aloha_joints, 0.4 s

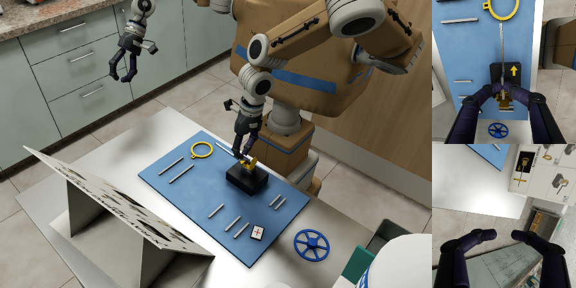R joints 100 74 -79 132 -74 -15 127, 436 -348 218, 65 14 -75, 70 28 66, 22, tips 0 -20 130, 0 19 131. L joints 130 -5 -129 112 -39 17 -157, 335 66 114, 8 -3 -100, -100 1 -8, 0, tips 0 5 145, 0 -9 146. Torso joints 518. Base. Camera 864 452 768, -53 -49 -69, -68 74 0
[2.261, -0.086, -2.245, 1.953, -0.677, 0.302, -2.744, 0.00, 0.000, 0.005, 0.145, 0.000, -0.009, 0.146, 1.741, 1.293, -1.371, 2.312, -1.288, -0.263, 2.223, 0.18, 0.000, -0.020, 0.130, 0.000, 0.019, 0.131, 0.518, 0.000, 0.000, 0.000]

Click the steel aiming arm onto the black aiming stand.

[2.241, -0.084, -2.254, 1.945, -0.670, 0.298, -2.752, 0.00, 0.000, -0.020, 0.129, 0.000, 0.030, 0.117, 1.740, 1.293, -1.371, 2.312, -1.288, -0.263, 2.223, 0.18, 0.000, -0.019, 0.130, 0.000, 0.019, 0.131, 0.518, 0.000, 0.000, 0.000]
